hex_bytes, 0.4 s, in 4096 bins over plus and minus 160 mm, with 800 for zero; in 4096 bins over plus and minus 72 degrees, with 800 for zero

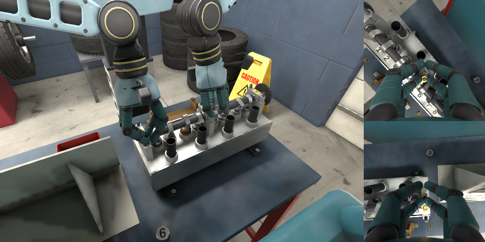R -77 313 305, 11 96 -26, -91 0 -42, 2, tips 19 -10 130, 19 8 129, -19 7 128, -19 -7 129. L 94 316 403, 28 96 -6, -21 0 -98, 0, tips 19 9 129, 19 -6 128, -19 -12 131, -19 12 131. Base. Camera 509, 0 66 75, 100 0 0

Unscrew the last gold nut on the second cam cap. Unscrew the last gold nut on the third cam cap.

7BB76B7F29928012D2FFF8008AA7AD80070777880070C7838008E87817B276D7E798B7FB2E3FFF80074A7B28008FC7858008F177A80070F785800800800
